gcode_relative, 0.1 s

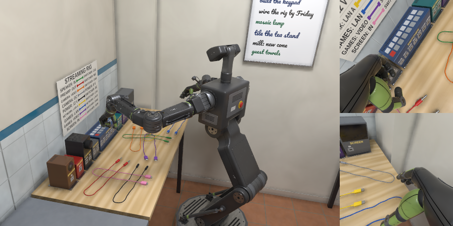R 468 -216 979, 13 46 -88, 95 -31 -2, 96, tips 15 -12 123, 21 106 124, 4 106 125, -13 107 122, -28 104 102. L 451 506 995, -20 -8 -98, -98 -4 20, 14, tips 18 -27 106, 18 -67 107, 6 -43 74, -10 -40 66, -21 -39 59. Base. Camera -805 1472 1826, 59 -69 -42, -75 -66 4

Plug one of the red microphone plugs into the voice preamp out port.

T2 G91 G1 X2.6 Y-10.7 Z-5.1 A-1.8 B-0.3 C-1.1 S13.6
